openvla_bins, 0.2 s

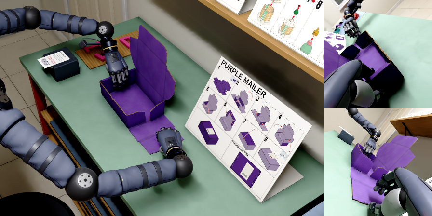R -2 129 1581, -13 24 96, -20 -96 21, 24, tips 15 27 124, 21 66 125, 4 66 125, -12 67 122, -27 69 109. L -192 -95 1838, 3 78 63, -41 -56 72, 3, tips 15 -39 123, 20 -57 125, 4 -57 124, -12 -55 120, -28 -55 109. Base. Camera 1182, -1 -75 -67

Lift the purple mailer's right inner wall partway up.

133 129 137 128 124 124 65 128 128 128 128 128 128 128 128 128 128 128 128 128 128 128 128 128 128 128 128 128 0 128 128 128 128 128 128 128 128 128 128 128 128 128 128 128 128 128 128
